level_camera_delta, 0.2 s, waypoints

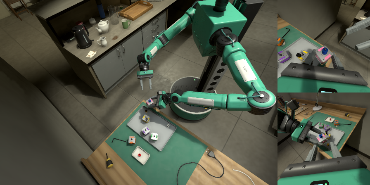R -21 756 567, 5 56 -83, -100 -1 -7, 46. L -1 818 486, -79 58 18, 23 0 97, 54. Camera 1735, -8 81 57, 100 10 0

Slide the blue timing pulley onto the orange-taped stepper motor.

R499500500501501499500 L478506562500510501490
